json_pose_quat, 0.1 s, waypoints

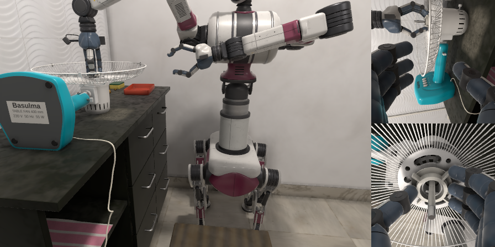R 388 -605 1032, 0 0 -100, -93 -37 0, 37, tips 0 -29 145, 23 27 146, 0 26 146, -23 26 147. L 384 -273 1068, 1 -98 -22, 1 22 -98, 49, tips 0 34 145, 23 -33 147, 0 -32 146, -23 -33 147. Camera 1324 -117 1156, -94 -11 -33, -12 99 0
{"right": {"position": [0.388, -0.605, 1.032], "rotation": [0.000, -0.827, 0.563, 0.001], "gripper": 0.037, "thumb": [0.000, -0.029, 0.145], "index": [0.023, 0.027, 0.146], "middle": [0.000, 0.026, 0.146], "ring": [-0.023, 0.026, 0.147]}, "left": {"position": [0.384, -0.273, 1.068], "rotation": [0.005, 0.000, 0.780, -0.625], "gripper": 0.049, "thumb": [0.000, 0.034, 0.145], "index": [0.023, -0.033, 0.147], "middle": [0.000, -0.032, 0.146], "ring": [-0.023, -0.033, 0.147]}}

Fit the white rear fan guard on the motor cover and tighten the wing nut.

{"right": {"position": [0.388, -0.603, 1.032], "rotation": [0.001, -0.560, 0.828, 0.000], "gripper": 0.022, "thumb": [0.000, -0.019, 0.143], "index": [0.023, 0.022, 0.146], "middle": [0.000, 0.022, 0.146], "ring": [-0.023, 0.020, 0.146]}, "left": {"rotation": [0.006, 0.003, 0.783, -0.622], "gripper": 0.051, "thumb": [0.000, 0.035, 0.145], "middle": [0.000, -0.033, 0.146]}}
